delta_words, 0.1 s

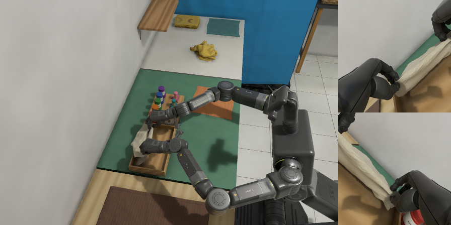R -114 1258 1138, -41 91 8, -91 -41 -2, 0, tips 15 44 122, 25 53 124, 1 53 125, -11 43 56, -22 41 51. L -129 1226 937, -41 91 8, 84 41 -36, 0, tips 17 -43 122, 23 -55 125, 6 -53 124, -10 -43 56, -22 -42 51. Base. Camera 1327, -1 71 71, 100 1 0

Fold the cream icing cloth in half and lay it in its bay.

R right 9 down 5 near 2 tipaway 0t504524487i495487494m504486492r500500500l500500500 L right 14 down 10 near 3 tipaway 0t502475487i497514494m499511494r500500500l500500500 B500500500
